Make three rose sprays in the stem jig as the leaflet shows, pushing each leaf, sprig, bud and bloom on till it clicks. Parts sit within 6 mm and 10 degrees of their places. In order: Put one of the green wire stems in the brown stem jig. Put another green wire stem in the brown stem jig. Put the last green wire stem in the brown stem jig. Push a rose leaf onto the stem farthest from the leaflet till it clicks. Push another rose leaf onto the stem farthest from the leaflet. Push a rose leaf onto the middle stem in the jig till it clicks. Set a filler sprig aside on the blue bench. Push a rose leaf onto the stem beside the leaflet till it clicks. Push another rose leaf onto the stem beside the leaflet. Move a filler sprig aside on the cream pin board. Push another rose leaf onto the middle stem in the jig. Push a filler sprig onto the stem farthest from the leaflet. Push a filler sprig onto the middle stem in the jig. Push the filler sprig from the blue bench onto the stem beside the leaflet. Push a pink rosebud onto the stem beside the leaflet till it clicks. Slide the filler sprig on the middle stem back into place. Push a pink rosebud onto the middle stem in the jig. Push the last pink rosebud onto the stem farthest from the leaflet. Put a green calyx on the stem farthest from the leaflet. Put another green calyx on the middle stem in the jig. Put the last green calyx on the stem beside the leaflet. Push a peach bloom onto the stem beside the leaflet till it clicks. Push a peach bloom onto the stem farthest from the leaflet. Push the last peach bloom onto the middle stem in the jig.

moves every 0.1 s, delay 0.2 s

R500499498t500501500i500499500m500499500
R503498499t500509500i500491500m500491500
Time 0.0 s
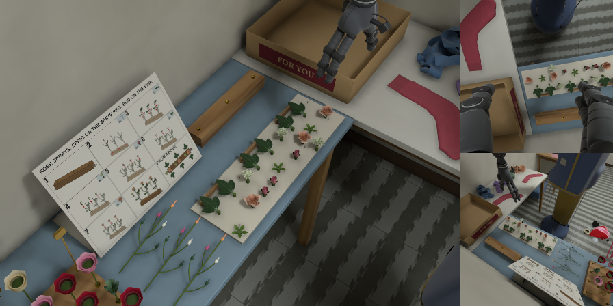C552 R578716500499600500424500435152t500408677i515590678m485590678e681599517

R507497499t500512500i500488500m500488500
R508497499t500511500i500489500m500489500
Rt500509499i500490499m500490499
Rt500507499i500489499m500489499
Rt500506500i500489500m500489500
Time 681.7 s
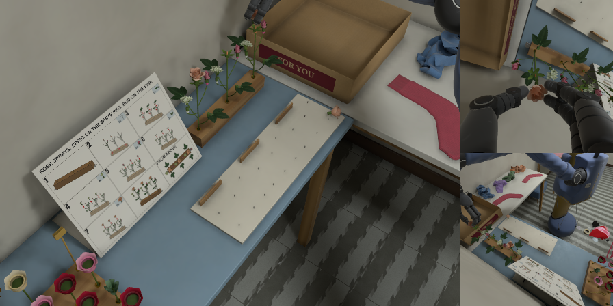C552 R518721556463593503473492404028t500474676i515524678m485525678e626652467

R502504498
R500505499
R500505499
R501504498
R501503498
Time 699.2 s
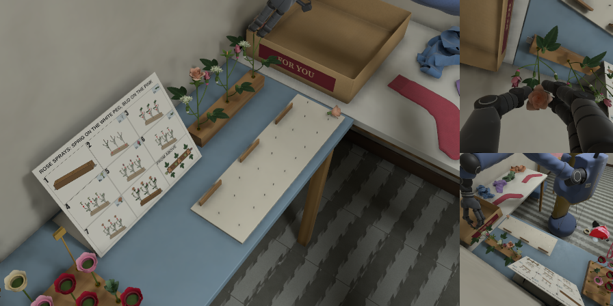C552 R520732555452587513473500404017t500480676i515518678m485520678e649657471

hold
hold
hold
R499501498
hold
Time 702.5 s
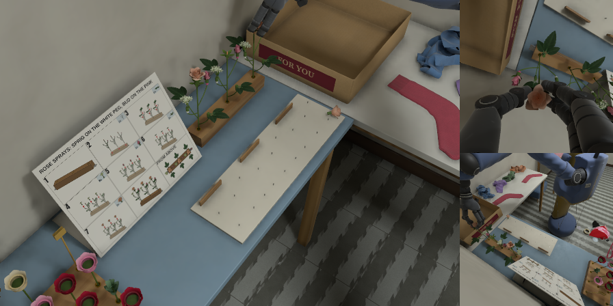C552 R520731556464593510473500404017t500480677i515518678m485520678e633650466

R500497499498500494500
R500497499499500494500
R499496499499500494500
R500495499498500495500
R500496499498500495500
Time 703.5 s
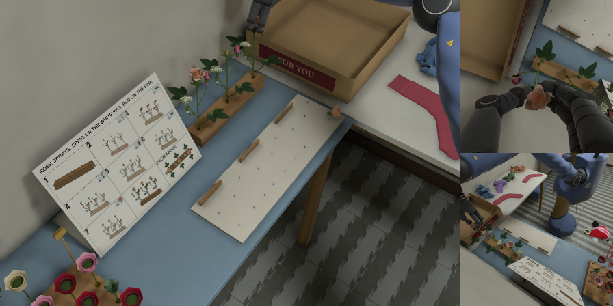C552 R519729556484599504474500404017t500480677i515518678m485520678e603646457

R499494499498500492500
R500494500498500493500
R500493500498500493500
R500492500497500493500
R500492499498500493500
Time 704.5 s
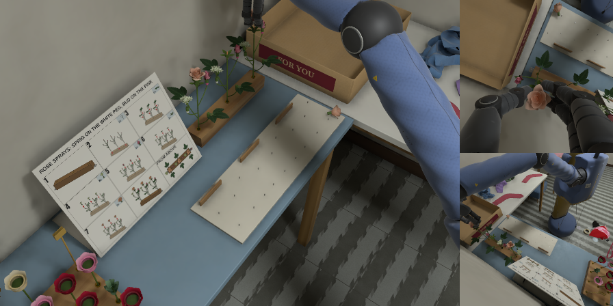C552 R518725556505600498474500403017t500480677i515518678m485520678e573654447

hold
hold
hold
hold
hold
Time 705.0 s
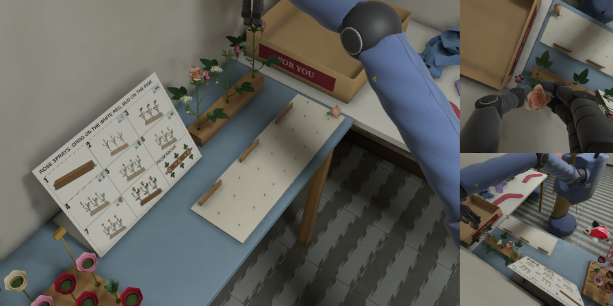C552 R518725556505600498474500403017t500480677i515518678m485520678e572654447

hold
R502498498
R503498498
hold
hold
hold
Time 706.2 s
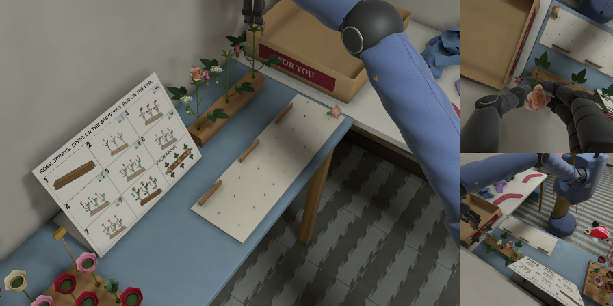C552 R519723554505600498471500404017t500480677i515518678m485520678e573651446

R514514473500515500500e525496511
R513512475500513500500e528493511
R512512475499512500500e531491508
R513511473499513500500e532489505
R514511471500514500500e533489505
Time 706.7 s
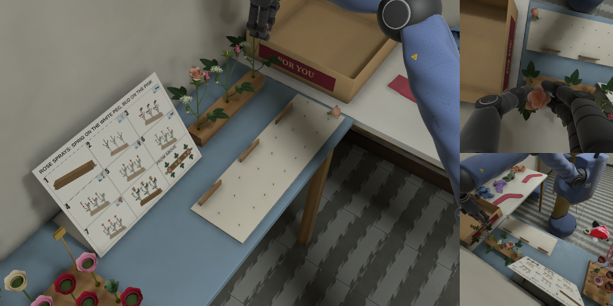C552 R525729542503600498449500414017t500480677i515518678m485520678e593642450

R515510470500515500500e534488502
R516512468500516500500e535492505
R516513467500516500500e537500510
R515515468500515500500e537507514
R515517469500516500500e536511515
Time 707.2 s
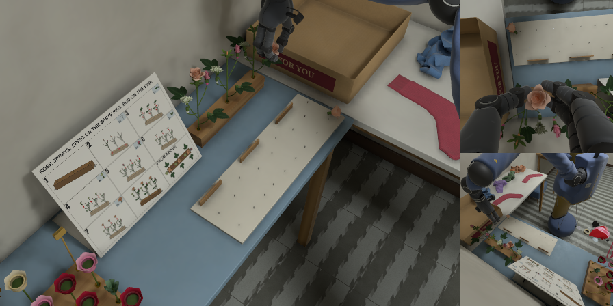C552 R533736526503600498427501431017t500480677i515518678m485520678e616635452

R515519470500517500500e533514516
R514522470499517500500e531518517
R514525470499518500500e528520517
R513527472500517500500e524521516
R512528475500516500500e520521515
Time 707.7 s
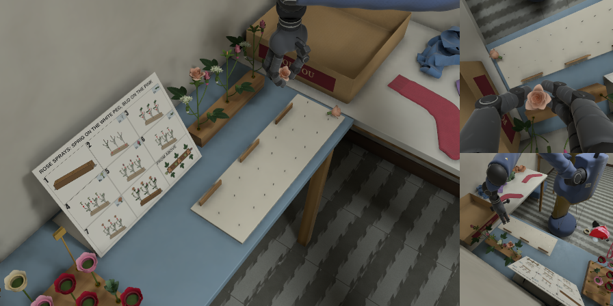C552 R540748511502600498410501457017t500480677i515518678m485520678e637641460

R511529477500512500500
R510530478500508500500
R509531479500504500500
R509532481
R508532482
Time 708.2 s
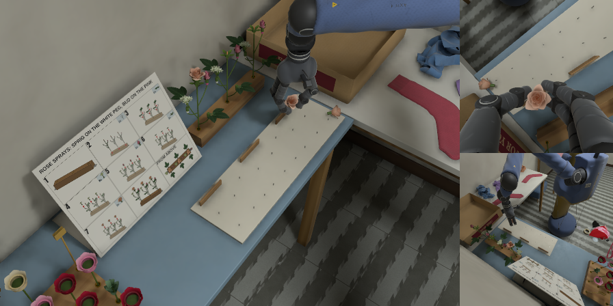C552 R546765499501600499403501476017t500480677i515518678m485520678e647650466

R508530484502500500500
R506524488508500502500
R504516493514499503500e511511505
R503509496519499504500e510508503
R501507498522500505500
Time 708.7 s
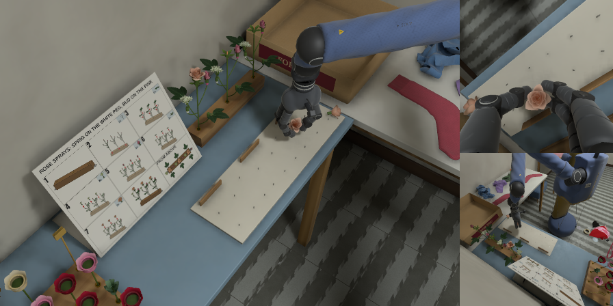C552 R549780493498599512403501475017t500480677i515518678m485520678e653655469

R500506499523500506500
R500506499523500505500
R500505499518499504500
R500503498513499503500
R501501499507500502500
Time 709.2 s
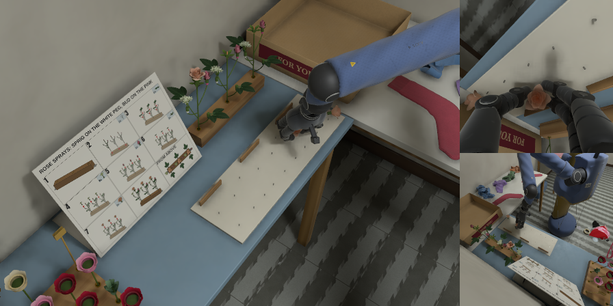C552 R549783494489588546403501475017t500480677i515518678m485520678e652654468

hold
hold
R500498499
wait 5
R500499499
hold
hold
R500498500
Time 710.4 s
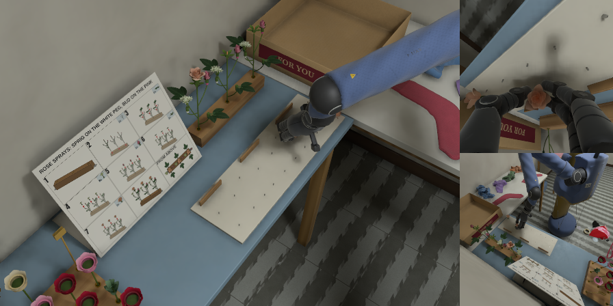C552 R549783494488586550403501476017t500480677i515518678m485520678e650653468

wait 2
R500499499
R500500499
hold
R501500499
hold
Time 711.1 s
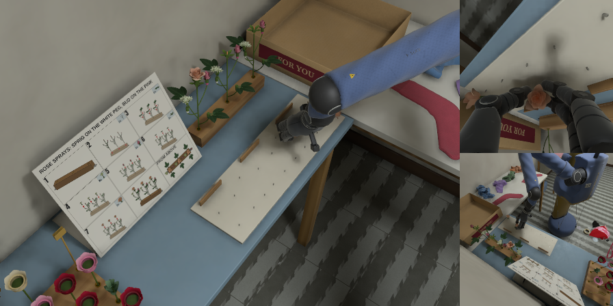C552 R549784494488586550403501476017t500480677i515518678m485520678e650653468

hold
hold
hold
R500499499
R500500499
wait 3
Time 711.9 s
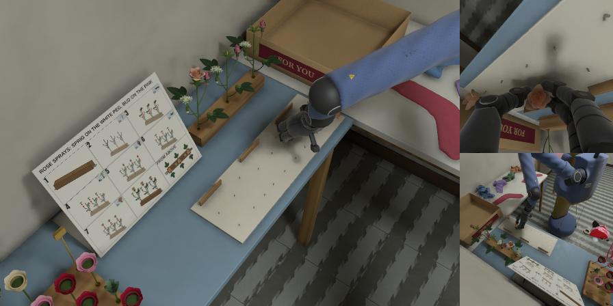C552 R549784494488586550403501476017t500480677i515518678m485520678e650654469

hold
R501499499
R501500499
hold
R500500499
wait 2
Ri500501500
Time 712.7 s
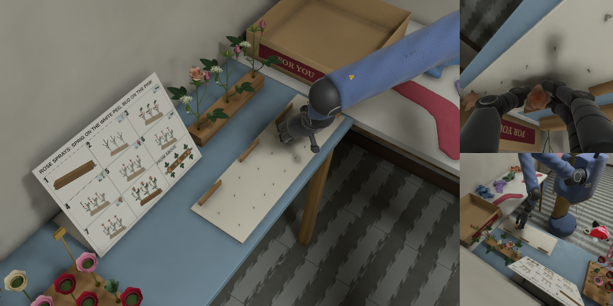C552 R549785494488586550403501476016t500480677i515518678m485520678e650654469

hold
hold
Rm500499500
R500498499i500499500m500499500
Rt500498500i500501500m500502500
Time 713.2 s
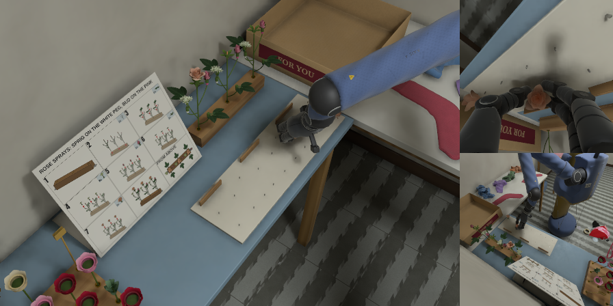C552 R549785494488586550403501476017t500480677i515518678m485520678e650654469

Rt500497500i500503500m500503500
Rt500495500i500505500m500505500
Rt500492500i500510500m500509500
Rt500493500m500506500
Rm500504500
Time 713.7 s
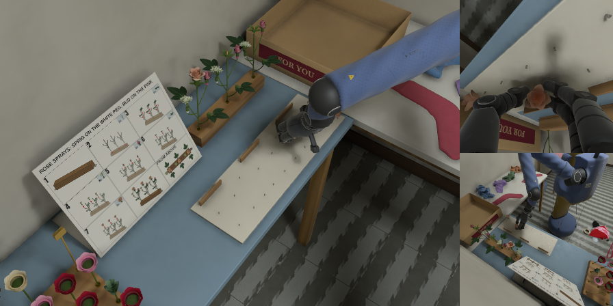C552 R549785494488586550403501476026t500475677i515523678m485524678e650654469

hold
hold
hold
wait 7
Rt500492500i500508500m500508500
Rt500490500i500510500m500510500
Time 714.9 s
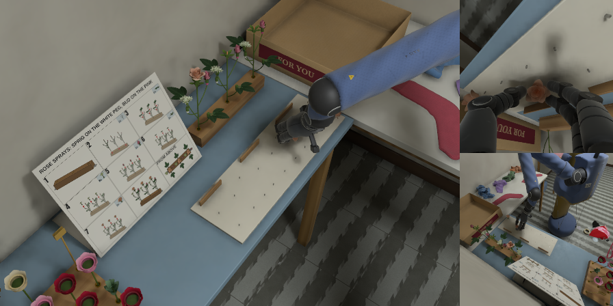C552 R549785494488586550403501476036t500470677i515529678m485528678e650654469

hold
hold
hold
hold
hold
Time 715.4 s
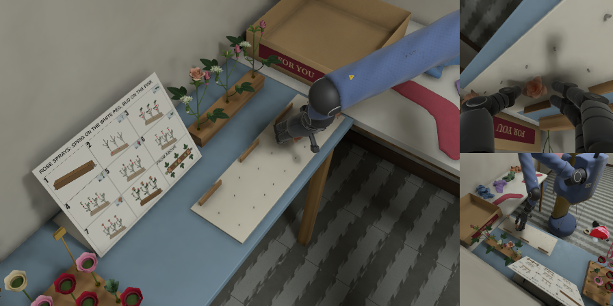C552 R549785494488586550403501476055t500460677i515538678m485538678e650654469

Ri500501500
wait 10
R501495499
R501490499
R500484498
R500479498
R501477498500499500500
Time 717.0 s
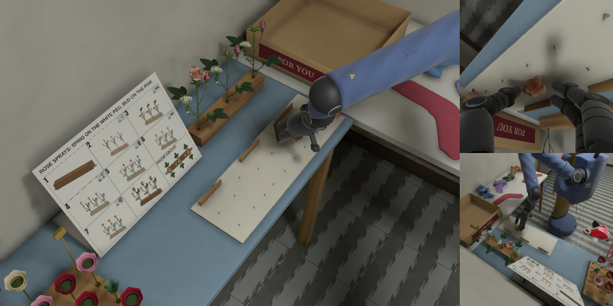C552 R549782494488586550403501476056t500460677i515539678m485538678e651652468

R501478499499496500500
R501484499497489499500
R502490500495481498500
R502495501494474498500
R502497500493469498500
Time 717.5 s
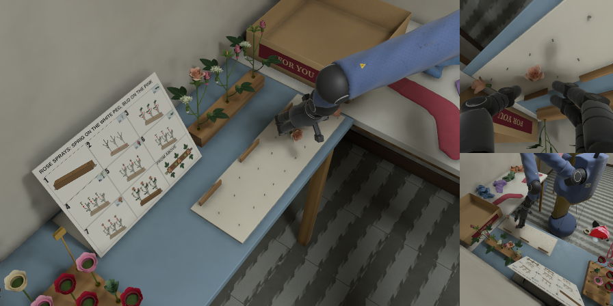C552 R549773493484587546406501465056t500460677i515539678m485538678e662650465

R502498500493467497500
R502498501493467496500
R501499500493467495500
R500499500494468494500
R500498500496468494500
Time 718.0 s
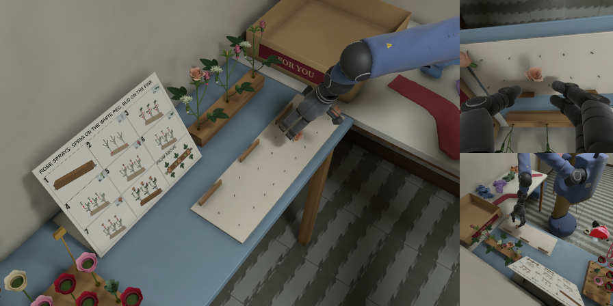C552 R549772493471593522440500420056t500460677i515539678m485538678e677654464

R499498500497468494500
R499498500498468493500
R499499500498469493500
R499499499499469493500
R500499499501469493500e464487499
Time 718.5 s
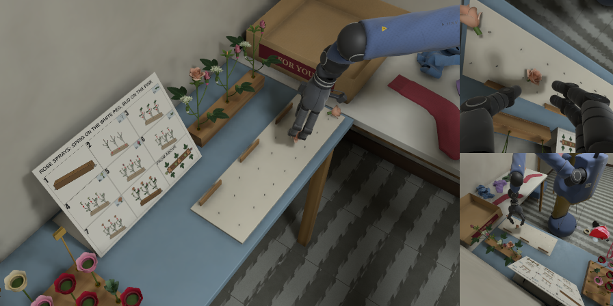C552 R550773493477597499500499400056t500460677i515539678m485538678e669649463

R500499499502468493500
R499499499502466493500
R499499498503467493500
R499499498504468494500
R500499498505468495500
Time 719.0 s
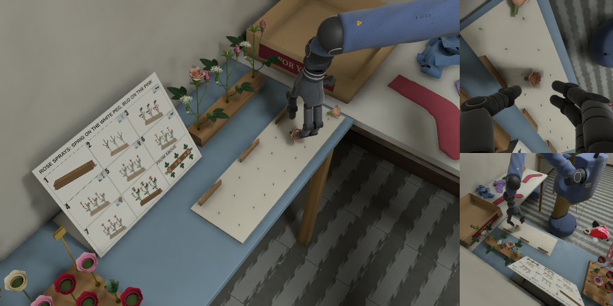C552 R550773493492599493551498414056t500460677i515539678m485538678e651639458

R501499498506468495500
R501498497507468496500
R500498497507468497500
R501498498507468498500e485489490
R501499498507467499500e499500500
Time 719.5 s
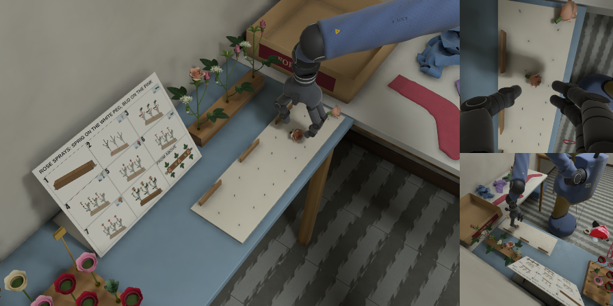C552 R550773492503600503593499462056t500460677i515539678m485538678e637628449

R502499498507467500500e514509509
R503500497508468500500e522514513
R503499498508469501500e528518516
R502499498507470502500e527514512
R502499498505476502500e524514511
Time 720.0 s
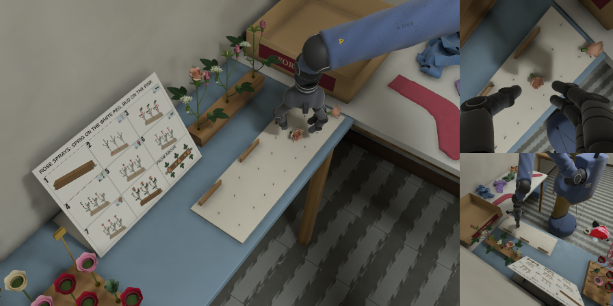C552 R550773492498599516599499515056t500460677i515539678m485538678e645631452

R501499498504484502500e520517513
R500499499502491501500
Re503509507
hold
hold
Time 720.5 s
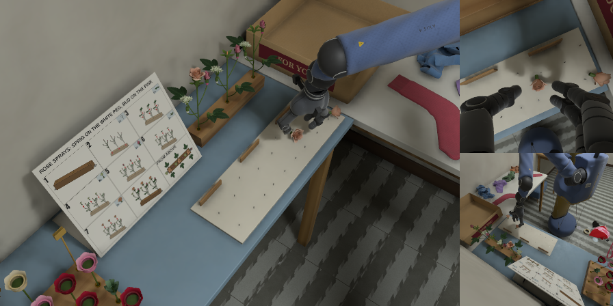C552 R550773492489597521589500546056t500460677i515539678m485538678e654636455

hold
R501499499500498500500
R500499500500495500500
R500498502500490500500
R500498502500487501500
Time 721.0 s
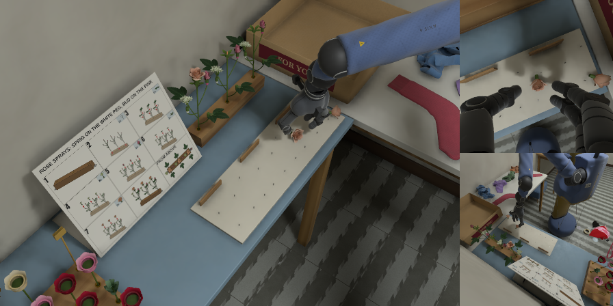C552 R550774492488597521586500551056t500460677i515539678m485538678e655636456

R501498502500489501500
R501498501500493500500
R500498500500496500500
hold
hold
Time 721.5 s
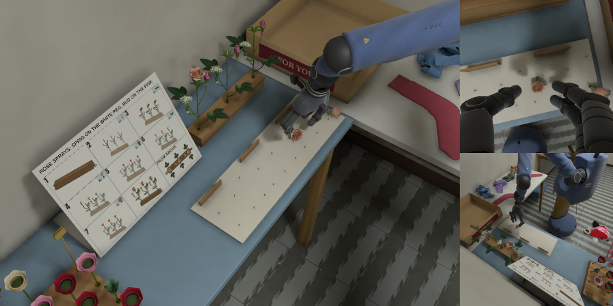C552 R550773493485597518578500563056t500460677i515539678m485538678e658636455

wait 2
R500502499
R500507500
R501513500
R501517500
R500516500
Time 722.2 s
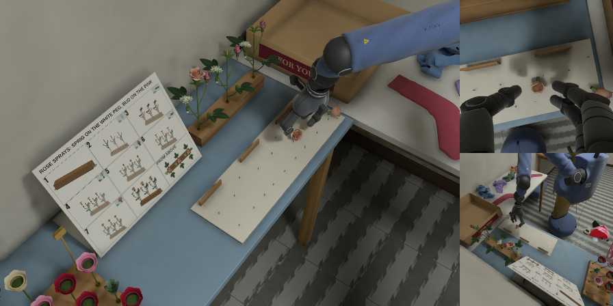C552 R550777493485597519578500563056t500460677i515539678m485538678e657638457

R500514499
R501510499
R501508499
R500505499
R500504499
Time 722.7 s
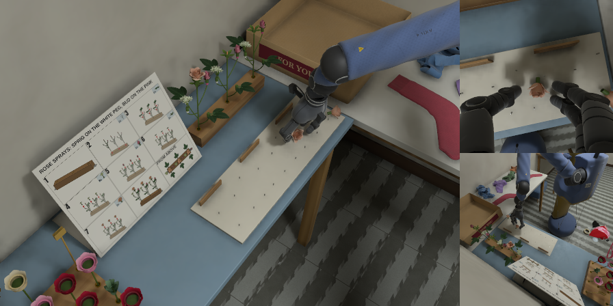C552 R550784493485597518578500563056t500460677i515539678m485538678e655641459

hold
hold
hold
hold
hold
Rt500509500i500492500m500491500
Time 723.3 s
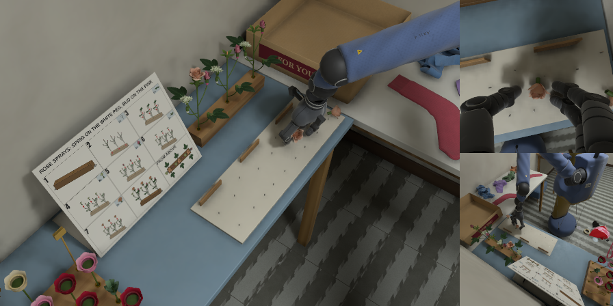C552 R550785493485597519578500563056t500460677i515539678m485538678e654641460

Rt500512500i500488500m500488500
Rt500512500i500488500m500488500
Rt500513500i500488500m500488500
Rt500512500i500488500m500492500
Rt500502499i500500499m500498499
Rt500503498i500500499m500496498
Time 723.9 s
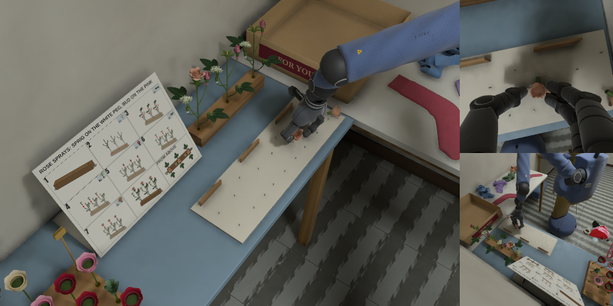C552 R550785493485597519578500563030t500473678i515525679m485527679e654641460

Rt500502497
Rm500497498
Rt500502499m500497499
hold
hold
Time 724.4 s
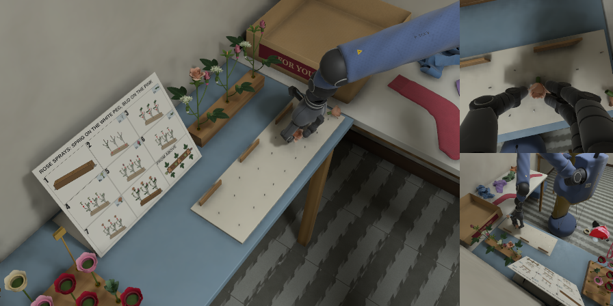C552 R550785493485597518578500563031t500473676i515526678m485527678e654641460

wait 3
Rt500503499i500499499m500496499
hold
hold
Ri500499500
hold
hold
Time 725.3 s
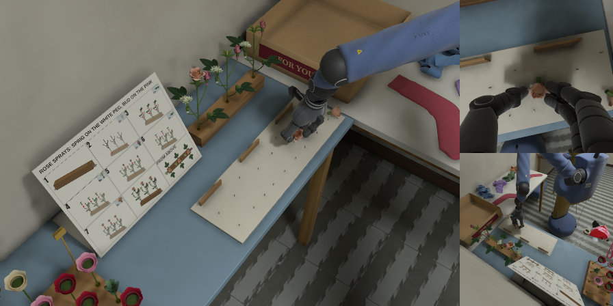C552 R550785493485597519578500563030t500474676i515525677m485526678e654641460

hold
hold
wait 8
R500497499
R500494499
R501492499
